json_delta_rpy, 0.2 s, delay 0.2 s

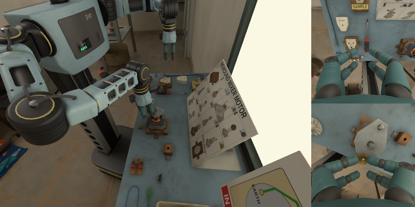R 381 -92 128, 0 0 -100, 68 -73 0, 14, tips 18 -16 109, 19 15 108, -19 15 109, -19 -15 109. L 403 229 250, 0 0 -100, 25 -97 0, 25, tips 19 21 131, 19 -21 131, -19 -21 131, -19 21 131. Base. Camera 611 -478 619, -29 65 -70, 94 34 -7

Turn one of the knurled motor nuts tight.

{"right": {"position": {"x": 1.3, "y": 8.3, "z": -0.6}, "rotation": {"roll": 0.1, "pitch": 0.1, "yaw": -23.9}, "grip": 0.11, "thumb": {"thumb_x": 0.0, "thumb_y": 1.0, "thumb_z": 0.2}}}
